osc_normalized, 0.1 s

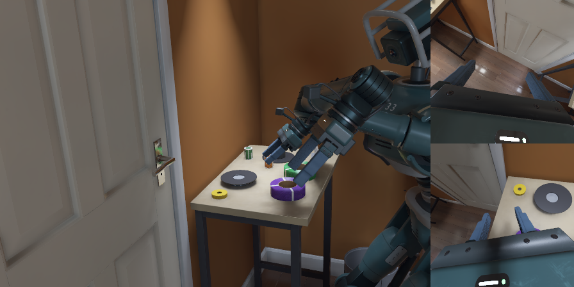R 432 -171 172, 75 3 -66, 6 -100 2, 53. L 417 440 372, 66 8 -74, -4 -99 -14, 110. Base. Camera 530 1272 719, 5 -95 -32, -100 -3 -6

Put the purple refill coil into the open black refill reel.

[-0.042, -0.071, -0.103, 0.015, 0.006, -0.254, 0.16, 0.000, 0.000, 0.000, 0.000, 0.000, 0.000, -1.00, 0.000, 0.000, 0.000]
